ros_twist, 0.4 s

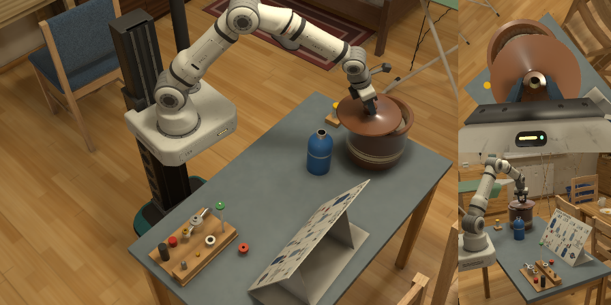R 531 485 277, 18 31 -93, 88 -47 1, 45. Base. Camera 1260 -625 1467, -55 39 -74, 63 77 -6

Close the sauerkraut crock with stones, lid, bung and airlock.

twist: {linear: {x: 0.015, y: 0.136, z: -0.025}, angular: {x: 0.02, y: 0.00, z: -0.13}}
gripper: {position: 0.035}
cmd_vel: {linear: {x: 0.000, y: 0.000}, angular: {z: 0.000}}
